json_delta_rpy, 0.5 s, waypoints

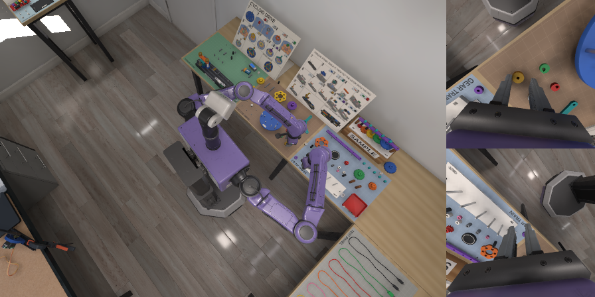R 399 -330 137, 0 0 -100, -88 48 0, 21. L 463 -151 29, 0 0 -100, 63 78 0, 37. Base. Camera -97 -330 1374, 16 27 -95, 80 -60 -4

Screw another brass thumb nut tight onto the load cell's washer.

{"right": {"position": {"x": 0.1, "y": 0.3, "z": 0.1}}, "left": {"position": {"x": -8.0, "y": -0.4, "z": -14.0}, "rotation": {"roll": -0.1, "pitch": 0.1, "yaw": -0.4}}}
